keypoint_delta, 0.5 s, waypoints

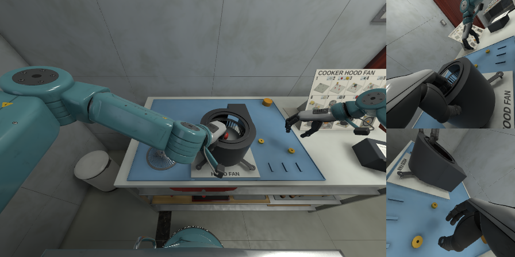R 446 430 356, 0 100 -1, -79 0 62, 39, tips 15 20 125, 24 74 126, 6 73 125. L 78 378 262, 12 97 20, -58 23 -79, 22, tips 15 -25 124, 23 -65 125, 6 -58 124. Base. Head 0 49. Camera 1333, 0 75 66, 100 0 0

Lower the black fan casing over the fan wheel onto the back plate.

R500500500503499497496499502t500499500i500500500m500500500 L499500498510495518493500495t505467487i498515496m499512494 E499501
